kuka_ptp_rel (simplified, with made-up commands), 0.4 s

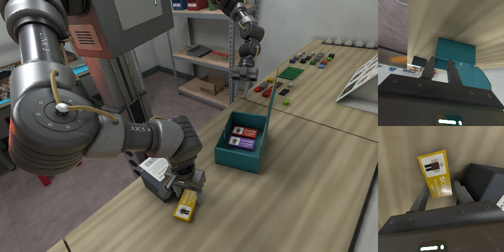R joints 61 40 -108 98 -56 -26 46, 398 -290 24, 0 0 -100, -99 -13 0, 63. L joints 46 54 -81 105 -37 4 38, 412 194 124, 5 -70 -71, 100 7 0, 29. Torso joints 885. Base. Camera 633 -569 596, -44 65 -62, 87 48 -12

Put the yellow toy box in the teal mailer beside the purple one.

R: PTP_REL {A1 0.28, A2 -0.45, A3 -1.20, A4 -0.56, A5 0.99, A6 0.39, A7 -0.03}
R: GRIP(47.6)
L: PTP_REL {A1 0.10, A2 0.07, A3 0.05, A4 0.23, A5 -0.10, A6 -0.09, A7 0.18}
SET_torso({t1 -1.3})
